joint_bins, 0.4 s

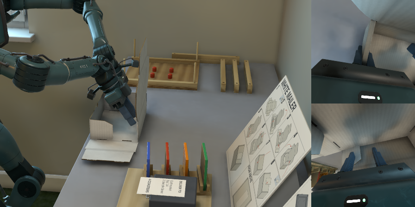R joints 75 16 -96 84 43 -69 78, 577 -27 850, 55 1 -84, -2 100 0, 52. L joints 87 29 -114 94 -122 58 81, 543 123 826, 42 1 -91, 1 -100 0, 8. Torso joints 393. Base. Camera 801 -1561 1575, -9 91 -40, 99 11 2

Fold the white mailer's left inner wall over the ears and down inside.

128 121 130 114 131 132 121 120 128 128 128 128 128 128 128 0 128 128 128 128
